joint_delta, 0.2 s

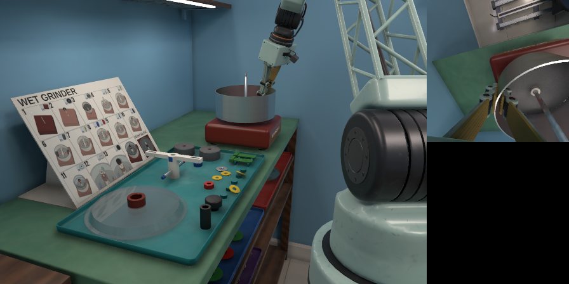R joints 67 35 95 20 36 -61, 441 -793 150, 29 -17 -94, 36 93 -5, 4. Torso joints 22. Base. Camera 115 549 408, 36 -88 -31, -93 -38 0

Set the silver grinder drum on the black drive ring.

R509509493529513480496 B500500500
